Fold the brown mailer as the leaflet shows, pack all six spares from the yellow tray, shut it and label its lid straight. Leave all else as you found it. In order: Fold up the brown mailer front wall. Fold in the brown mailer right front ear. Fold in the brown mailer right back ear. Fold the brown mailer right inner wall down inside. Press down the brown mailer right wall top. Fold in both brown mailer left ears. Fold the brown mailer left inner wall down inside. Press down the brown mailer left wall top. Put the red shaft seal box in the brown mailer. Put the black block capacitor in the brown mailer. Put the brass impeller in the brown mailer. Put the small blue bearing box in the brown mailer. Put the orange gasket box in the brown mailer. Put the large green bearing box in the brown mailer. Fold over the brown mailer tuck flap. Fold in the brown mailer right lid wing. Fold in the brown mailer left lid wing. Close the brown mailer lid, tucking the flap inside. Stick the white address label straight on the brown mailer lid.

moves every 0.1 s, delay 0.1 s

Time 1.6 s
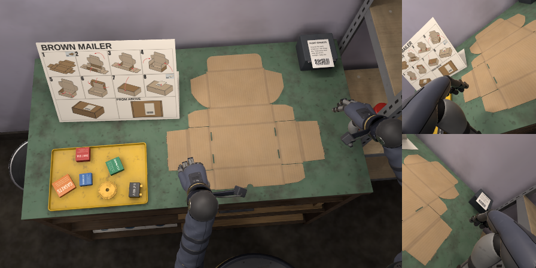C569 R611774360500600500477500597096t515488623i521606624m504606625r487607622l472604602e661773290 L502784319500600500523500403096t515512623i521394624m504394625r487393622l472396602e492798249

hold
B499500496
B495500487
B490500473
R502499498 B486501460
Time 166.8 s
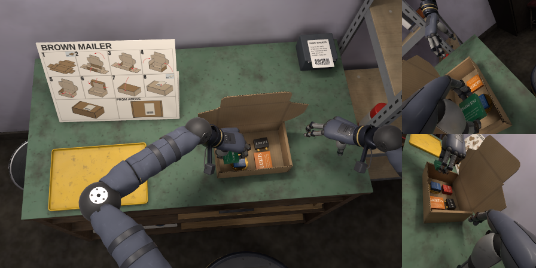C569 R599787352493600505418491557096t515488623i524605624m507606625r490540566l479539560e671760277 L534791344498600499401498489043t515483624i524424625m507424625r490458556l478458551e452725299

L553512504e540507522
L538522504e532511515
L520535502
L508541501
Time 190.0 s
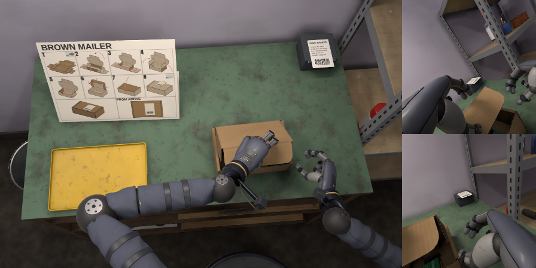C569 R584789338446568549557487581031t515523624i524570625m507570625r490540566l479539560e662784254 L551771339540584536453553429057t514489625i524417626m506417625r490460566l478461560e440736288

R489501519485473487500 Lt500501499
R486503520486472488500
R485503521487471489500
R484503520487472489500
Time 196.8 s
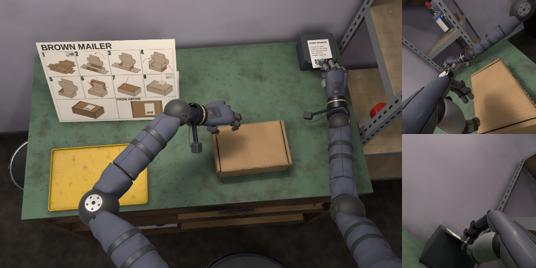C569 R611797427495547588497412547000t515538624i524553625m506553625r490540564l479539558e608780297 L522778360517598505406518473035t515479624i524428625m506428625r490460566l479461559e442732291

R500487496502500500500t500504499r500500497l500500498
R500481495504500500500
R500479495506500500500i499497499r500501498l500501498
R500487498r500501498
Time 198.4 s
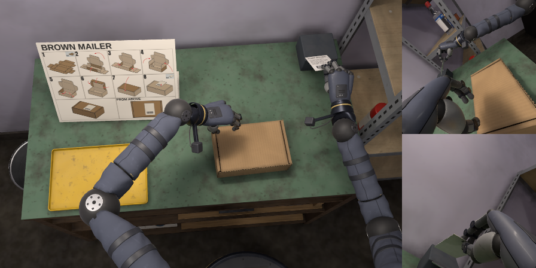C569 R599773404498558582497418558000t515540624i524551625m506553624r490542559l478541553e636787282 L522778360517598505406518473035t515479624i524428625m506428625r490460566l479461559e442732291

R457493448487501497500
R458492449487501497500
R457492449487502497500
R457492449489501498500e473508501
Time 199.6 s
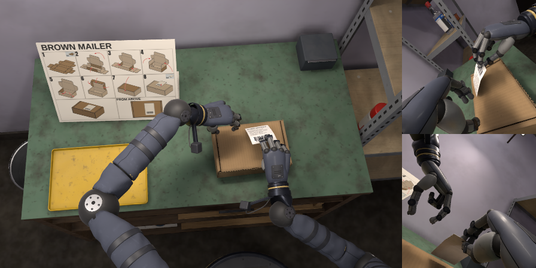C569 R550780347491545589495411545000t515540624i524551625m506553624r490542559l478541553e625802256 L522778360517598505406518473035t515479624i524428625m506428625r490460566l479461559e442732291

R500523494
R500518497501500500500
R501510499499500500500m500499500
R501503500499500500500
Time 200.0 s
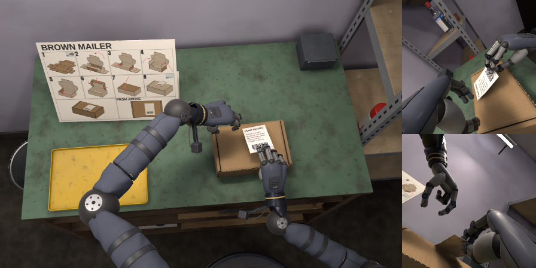C569 R550787345490540591495408540000t515539623i524551625m506553625r490542559l478541553e627802253 L522778360517598505406518473035t515479624i524428625m506428625r490460566l479461559e442732291

hold
hold
R499499499500503500500m500498499
R498499498500505500500
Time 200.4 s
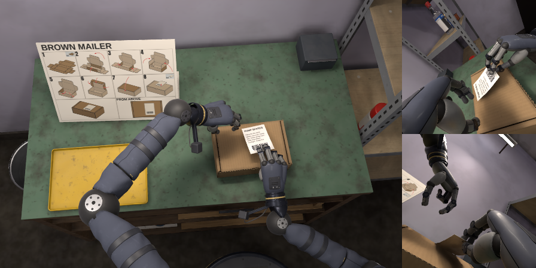C569 R550787345491541591496409540000t514539623i524551625m506553625r490542559l478541553e626802252 L522778360517598505406518473035t515479624i524428625m506428625r490460566l479461559e442732291

R498499498500506500500
R498498499500505500500
R499499499499503500500m500499500
hold
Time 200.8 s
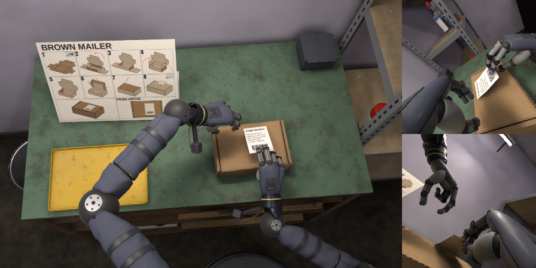C569 R549786345497541591499409541000t514539623i524551625m506553625r490542559l478541553e622803251 L522778360517598505406518473035t515479624i524428625m506428625r490460566l479461559e442732291

hold
hold
R500502500 L517507504499502504500
R500504500498500499500 L535515508498503507500
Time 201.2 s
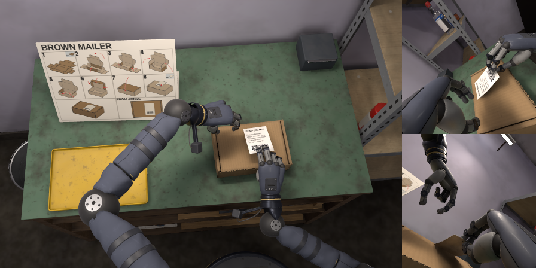C569 R549787344498541591499409541000t514539623i524551625m506553625r490542559l478541553e621803251 L524779361515599505405516473035t515479624i524428625m506428625r490460566l479461559e445732293

R502508499492500499500 L544518509498504508500
R502510498486500500500m500498499 L543517509498503508500
R500510497483500500500 L542516508498503508500e544496524
R499509497484500500500 L538517508499504507500
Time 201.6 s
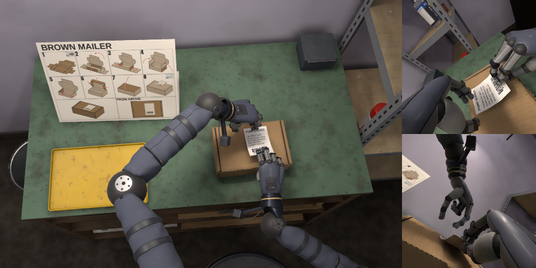C569 R550791344498554584499416554000t514539623i524551625m506553625r490542559l478541553e620804249 L540786364505600501403505477035t515479624i524428625m506428625r490460566l479461559e458733302

R499506498490500500500 L523518505500502505500
Rt501503499 L508520501
L500516500
L499512499500500499500
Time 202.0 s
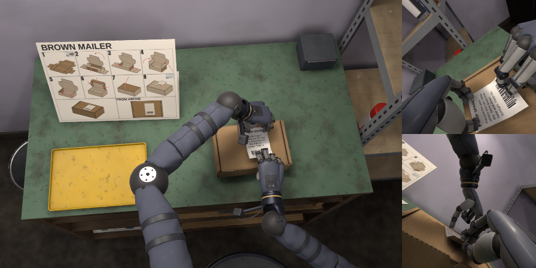C569 R550793343498564577499423564000t514539623i524551625m506552625r490542559l478541553e617804248 L548795366499600500402499480035t515479624i524428625m506428625r490460566l479461559e471735307

L500507500
L499506500
Lt500499500m500498501
hold
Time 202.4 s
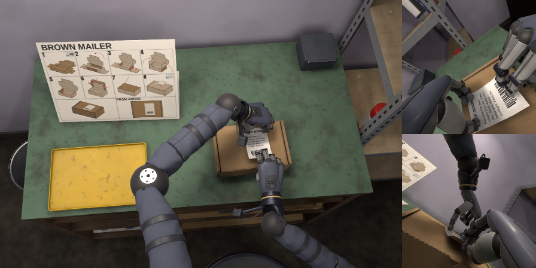C569 R550793343498564577499423564000t514539623i524551625m506552625r490542559l478541553e617804248 L548795366500600500402500480035t515479624i524428625m506430625r490460566l479461559e471735307

R500500501m500499500
Rt500501500i500499500
Rt500499500i500501500m500501500 Li500501501
Rt500498500i500502500m500502500 Lm500497502
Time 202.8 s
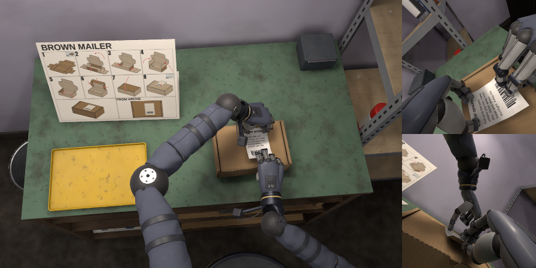C569 R550793343498564577499423564000t514538624i524551625m506552625r490542559l478541553e617804248 L548795366500600500402500480035t515479624i524428625m506429625r490460566l479461559e471736307

Rt500496500i500504500m500504500 Lt500498501
Rt500495500i500505500m500505500
Rt501493500i500508500m500507500r500500502l500499502 Lm500496501
Rt501493500r500501503l501498503 Lt500499500
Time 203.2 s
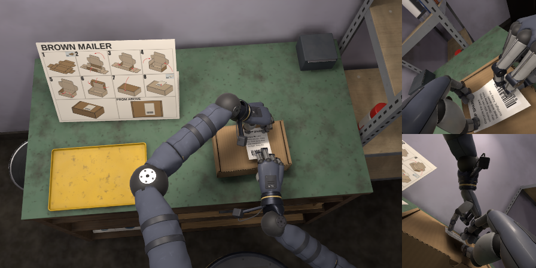C569 R550793343498564577499423564010t514533624i524557625m506558625r490542560l478540554e617804248 L548795366500600500402500480034t515478625i524428626m506429625r490460566l479461559e471735307

Rt501494501r500501503
Rt501495501r500500502l501499503
Rr500500502 Lt500500499
Rm500501500 Li500500499m501497501
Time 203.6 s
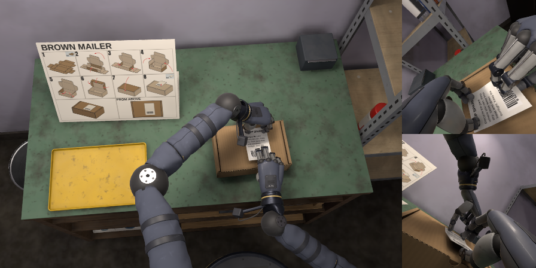C569 R550793343498564577499423564019t515528624i524561625m506561625r490542563l479539557e617804248 L548795366500600500402500480035t515478625i524428626m506428625r490460566l479461559e471735307

Rt501499500r500500501l500500501
Rt501500500r500499501l500500501 Lm501496501
Rt500501500
Rt499502500r500499501
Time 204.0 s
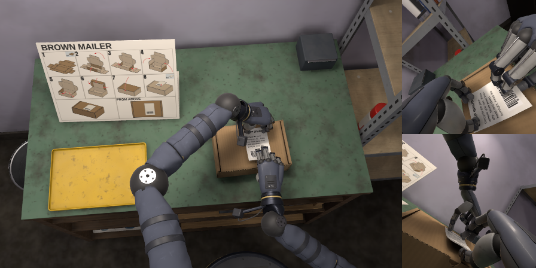C569 R550793343498564577499423564019t516527624i524561625m506562625r490541565l479538559e617804248 L548795366500600500402500480035t515478624i524428625m507428625r490460566l479461559e471736307

Rt499504500r500499501 Lm500497502
Li500499500m500498501
R501501502t500503500 Lt500495499i500501500m500501500r500500499l500500499
Lt500492499i499503500m500503500r500500497l500500497
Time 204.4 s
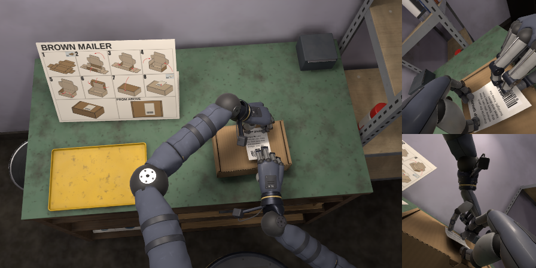C569 R550793343498564577499423564016t515531624i524561625m506562625r490540566l479539559e617804248 L548795366500600500402500480035t515478624i524428625m507428625r490460566l479461559e471736307

Lt500491499i499504500
Lm500503500r500500497l501500497
Lt500499500i500502500r500500497
R502500495500495499500t500491500i500510500m500509500 Lt500508501i501498500m500497501r500500502l500500502
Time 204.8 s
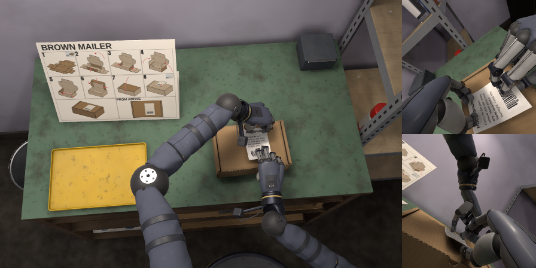C569 R550793343498564577499423564015t515532624i524561625m506562625r490540566l479539559e617804248 L549795366501600500402501480024t515470623i523430625m507431624r490460562l479460556e471736307

R506498484500485499500t500487500i500514500m500513500 Lm500496501r500500502l500500504
R516496486496479499500e559485505 Lt499509501i501497500
R529492501491479498500t500493500e573471528 Lt499508502i500498501m499496502r500500502
R537488513487479496500t499493500i500501500m500501500e580455545 Lt499507501
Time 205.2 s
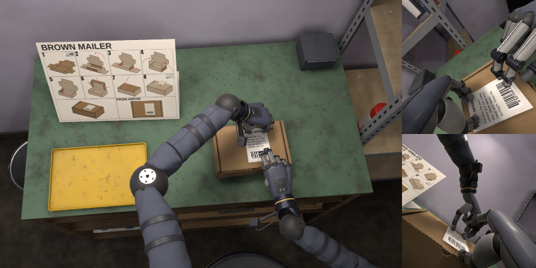C569 R556791339480568570480427565039t515521624i524575625m506575625r490540566l479539559e639798252 L548795366500600500402500480032t515476624i524428625m506429625r490460564l479461559e471736307

R540486519485480494500t499488500i500508500m500508500e578441548 Li500499501
R542484521485482493500t500483500i500516500m500516500e572426545 Lt499506501
R544480522485490493500t500479500i500523500m500523500e557425535 L498502500m500496502
R546476524484500493500t501481499i500519500m500524500 L498496500m500495501
